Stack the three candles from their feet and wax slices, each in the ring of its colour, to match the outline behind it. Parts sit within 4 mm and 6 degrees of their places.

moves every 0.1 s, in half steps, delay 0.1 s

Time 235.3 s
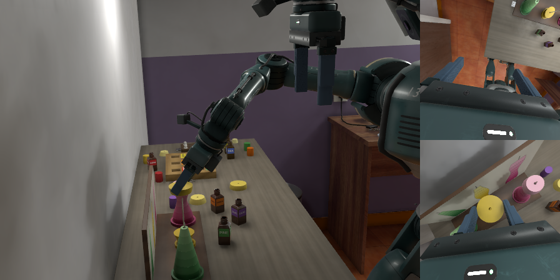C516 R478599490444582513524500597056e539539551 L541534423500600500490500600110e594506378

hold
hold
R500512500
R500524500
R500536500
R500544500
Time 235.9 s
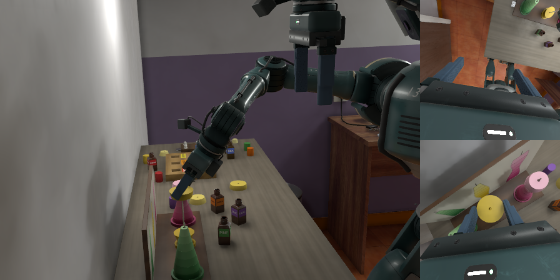C516 R478602490444582513524501597056e539541551 L541534423500600500490500600110e594506378

R501558502502500499500
R500568503
R498572501
R500568500e498530491
R500550500
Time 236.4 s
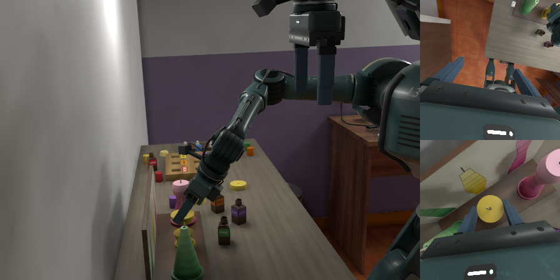C516 R478619490445582514524500597056e537549549 L541534423500600500490500600110e594506378

R500530500
R500516500
R500508500500500500510
hold
hold
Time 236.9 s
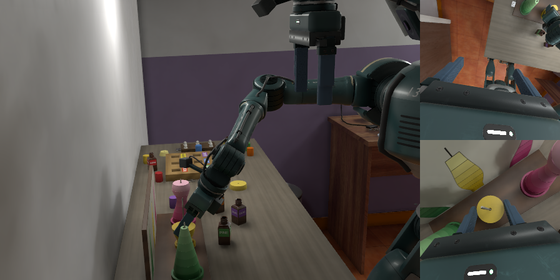C516 R478625490445582514524500597063e537553547 L541534423500600500490500600110e594506378

hold
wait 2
R513488497
R529476498
R545466513500498500500
R554464534499498496503
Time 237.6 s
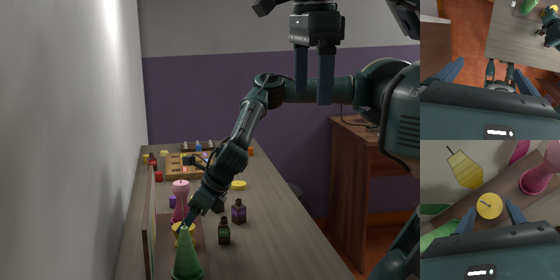C516 R481623490445582514524500597066e537552548 L541534423500600500490500600110e594506378

R549474566499496493500
R541486592498496491500
R536496606497496490500e534478610
R535498607499496488500
R534498606499494488500
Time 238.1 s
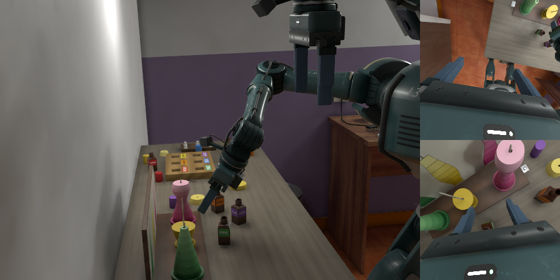C516 R493617508449585510520500598069e543545570 L541534423500600500490500600110e594506378

R534498606499494488500
R535500607497494490500
R534498606499496488500
R532498604499496488500
R532498604500494490500e583506575
